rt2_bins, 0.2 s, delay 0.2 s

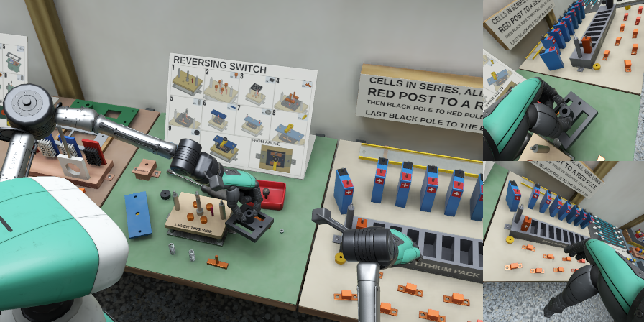R 535 -309 1068, 0 0 -100, 100 0 0, 96, tips 15 -12 123, 21 106 124, 4 106 125, -13 107 122, -28 104 102. L 531 33 972, -8 -26 -96, -95 30 0, 5, tips 15 -33 124, 16 -63 125, 7 -44 63, -10 -41 57, -21 -40 51. Base. Camera -41 -550 1926, 50 52 -69, 68 -73 -5

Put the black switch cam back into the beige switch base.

0 128 128 128 128 128 128 0 128 128 128 128 128 128 128 128 128 128 128 128 128 128 128 121 159 141 129 126 150 255 128 128 128 128 128 128 128 128 128 128 127 127 128 128 128 128 128 128
